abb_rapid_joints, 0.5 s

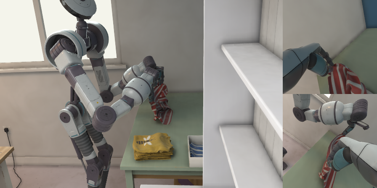R joints 50 28 -58 117 72 -76 -33, 442 98 949, 0 5 -100, -22 97 5, 0, tips 19 51 151, 26 66 154, 6 64 152. L joints 8 12 10 131 -34 -111 56, 436 473 948, 2 17 -99, -14 -98 -17, 0, tips 22 -51 152, 32 -68 154, 5 -64 152. Torso joints 550. Base. Camera 907 -1690 1685, -26 90 -35, 96 26 -7
T_ROB_R: MoveAbsJ [50.5,27.5,-57.8,116.9,71.6,-76.0,-32.7], vmax, fine, tool0;
T_ROB_R: g_MoveTo 0.0;
T_ROB_R: Set_thumb [19.5,50.8,151.3];
T_ROB_R: Set_index [26.2,66.2,153.9];
T_ROB_R: Set_middle [5.6,64.2,152.1];
T_ROB_L: MoveAbsJ [8.1,12.5,10.3,131.2,-34.0,-111.2,55.6], vmax, fine, tool0;
T_ROB_L: g_MoveTo 0.0;
T_ROB_L: Set_thumb [22.2,-51.2,152.2];
T_ROB_L: Set_index [31.7,-68.0,154.1];
T_ROB_L: Set_middle [5.5,-63.9,152.2];
Set_torso [549.9];
Set_base [0.0,0.0,0.0];

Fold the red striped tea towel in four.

T_ROB_R: MoveAbsJ [51.3,28.5,-52.7,123.1,66.5,-75.8,-16.3], vmax, fine, tool0;
T_ROB_R: Set_thumb [24.4,76.0,140.9];
T_ROB_R: Set_index [28.6,47.1,145.6];
T_ROB_R: Set_middle [6.5,59.1,150.1];
T_ROB_L: MoveAbsJ [18.1,13.3,6.6,128.6,-37.2,-108.9,46.7], vmax, fine, tool0;
T_ROB_L: Set_thumb [24.9,-77.1,141.1];
T_ROB_L: Set_index [29.3,-49.6,145.8];
T_ROB_L: Set_middle [6.2,-59.1,149.8];
Set_torso [549.1];
